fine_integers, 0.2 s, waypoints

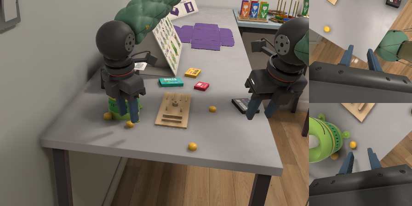R 881 95 55, -15 -13 -98, -65 76 0, 38. L 576 192 118, 6 -37 -93, -98 -18 0, 38. Camera 862 858 474, -6 -89 -45, -100 4 4
88144,9515,5543,10303,-27703,1077,3774,57635,19224,11841,21959,-18343,4229,3774

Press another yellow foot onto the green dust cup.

83124,9771,5699,10517,-28657,489,3774,57653,19225,11787,21970,-18348,4212,3774
